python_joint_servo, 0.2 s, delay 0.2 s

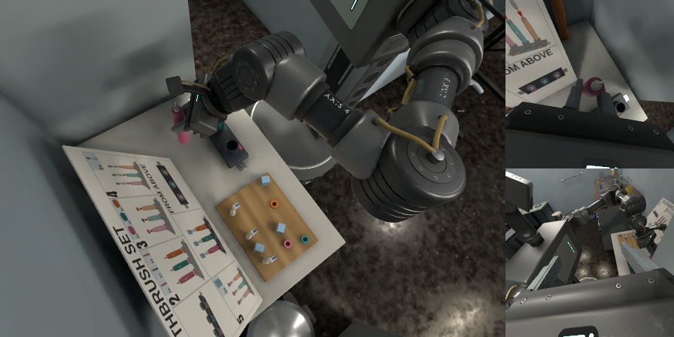R joints 94 43 -28 113 -65 53 -75, 351 -138 1288, -29 89 -35, 96 29 -5, 110. L joints 101 38 -95 114 -62 -17 -47, 594 157 941, 51 -31 -80, -52 -86 0, 26. Torso joints 634. Base. Camera 643 472 1500, -25 -26 -93, -90 43 12
right.servo_j([1.634, 0.755, -0.489, 1.981, -1.135, 0.927, -1.305])
right.gripper.move(0.110)
left.servo_j([1.771, 0.663, -1.661, 1.996, -1.079, -0.299, -0.820])
left.gripper.move(0.026)
torso.move(0.634)
base.move(0.000, 0.000, 0.000)

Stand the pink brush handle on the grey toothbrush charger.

right.servo_j([1.641, 0.754, -0.491, 1.974, -1.138, 0.930, -1.307])
left.servo_j([1.830, 0.904, -1.656, 2.272, -1.049, -0.189, -0.933])
left.gripper.move(0.000)
torso.move(0.632)
